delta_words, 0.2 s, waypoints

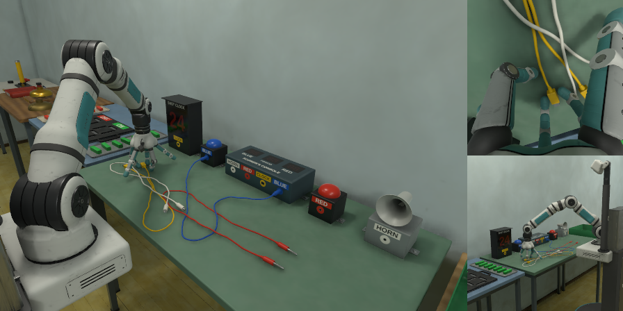R -350 568 1149, 0 100 0, -72 0 69, 49, tips 0 -33 146, 111 -36 131, 19 26 146, -20 26 146, -112 -37 130. Base. Camera 582, 1 41 91, 100 -2 0

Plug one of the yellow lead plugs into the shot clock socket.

R down 2 near 1 tipaway 0 close 8t500504500i501499499m498498500r502498500l500500500 B500500500
